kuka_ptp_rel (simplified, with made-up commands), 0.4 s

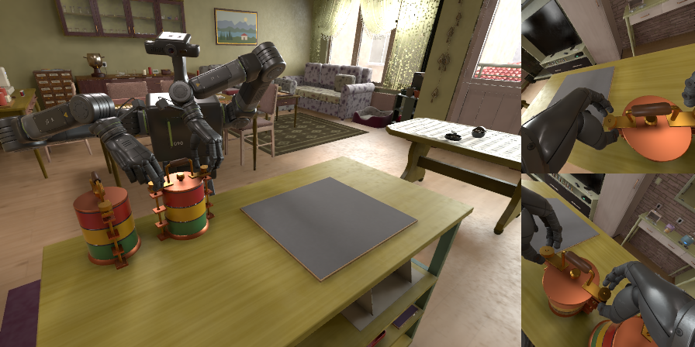R joints 110 51 -77 106 96 -69 29, 510 -132 183, -12 17 -98, 84 55 -1, 33, tips 15 23 124, 24 71 126, 6 71 125, -10 41 63, -22 40 55. L joints 145 11 -108 112 96 -89 142, 447 14 184, 15 -15 -98, -70 -71 0, 33, tips 15 -23 124, 24 -71 125, 6 -71 125, -10 -40 62, -21 -39 57. Torso joints 169. Base. Camera 1186 -70 508, -85 30 -43, 33 94 1

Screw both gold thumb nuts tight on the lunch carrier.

R: PTP_REL {A1 -6.64, A2 -9.17, A3 8.57, A4 -18.06, A5 16.43, A6 -14.81, A7 -42.38}
R: SET_ring({ring_x 0.1, ring_y 0.1, ring_z 1.5})
R: SET_little({little_x 0.4, little_y -0.7, little_z 1.3})
L: PTP_REL {A1 -1.66, A2 -10.64, A3 -3.57, A4 -16.84, A5 16.73, A6 -12.76, A7 23.00}
L: SET_ring({ring_x 0.1, ring_y -0.1, ring_z 2.6})
L: SET_little({little_x -0.2, little_y 0.3, little_z 1.3})
